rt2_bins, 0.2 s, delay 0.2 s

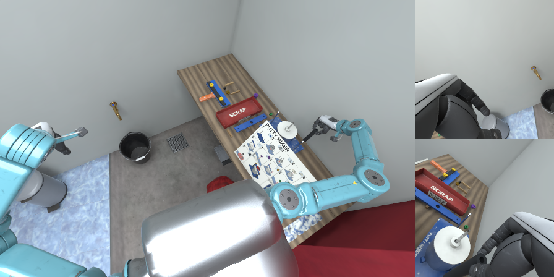R 216 -763 279, 4 -1 -100, 98 -21 4, 6, tips 15 31 124, 16 59 126, 7 44 64. L 459 263 555, 3 1 -100, -94 -34 -3, 14, tips 15 -26 124, 15 -67 125, 7 -43 74. Base. Camera 62 31 1107, 38 -27 -88, -46 -88 8

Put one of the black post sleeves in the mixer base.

0 128 128 125 128 128 128 255 128 128 128 128 128 128 128 128 128 128 128 128 128 128 128 219 128 128 128 128 128 128 128 128 128 128 128 128
